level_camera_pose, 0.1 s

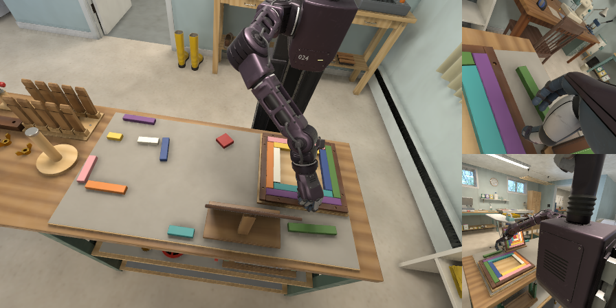R 270 591 278, 0 100 1, 43 1 -90, 31, tips 13 17 105, 20 61 105, 5 61 105, -8 34 55, -18 33 50. Base. Camera 665, 7 81 59, 100 -9 0
R568648320500600501543501410031t500500500i500500500m500500500r500500500l500500500 B500500500

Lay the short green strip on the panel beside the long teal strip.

R571649311500600500520500402031r500500499
